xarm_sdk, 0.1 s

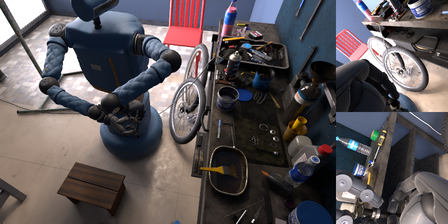R 504 311 85, -42 90 4, 81 40 -44, 0, tips 17 36 108, 24 52 109, 6 45 63, -14 43 56. L 506 307 126, 0 0 -100, 95 -32 1, 16, tips 17 -30 123, 25 -63 125, 6 -62 125, -13 -40 67. Camera 1057 563 876, -63 -13 -76, -20 98 0
right.set_servo_cartesian([504.3, 311.0, 84.9, -85.3, -64.0, 20.9])
right.set_gripper_position(0)
right.move_thumb(17.2, 36.2, 107.6)
right.move_index(24.4, 52.3, 108.6)
right.move_middle(5.6, 45.0, 63.4)
right.move_ring(-13.6, 43.0, 56.4)
left.set_servo_cartesian([506.5, 306.8, 125.7, 179.7, 0.1, 71.1])
left.set_gripper_position(137)
left.move_thumb(17.2, -30.3, 123.3)
left.move_index(24.9, -62.8, 124.7)
left.move_middle(5.6, -61.9, 124.8)
left.move_ring(-13.1, -40.4, 66.5)

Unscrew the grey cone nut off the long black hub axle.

right.set_servo_cartesian([504.3, 310.9, 85.1, -85.3, -64.0, 20.9])
right.move_thumb(22.6, 50.3, 102.4)
right.move_index(23.4, 32.5, 89.6)
right.move_ring(-13.5, 43.1, 56.4)
left.set_servo_cartesian([506.8, 307.5, 125.1, 179.7, 0.2, 78.1])
left.set_gripper_position(117)
left.move_thumb(17.2, -29.3, 123.3)
left.move_index(24.9, -61.8, 124.7)
left.move_middle(5.6, -60.4, 124.8)
left.move_ring(-13.1, -40.4, 66.6)
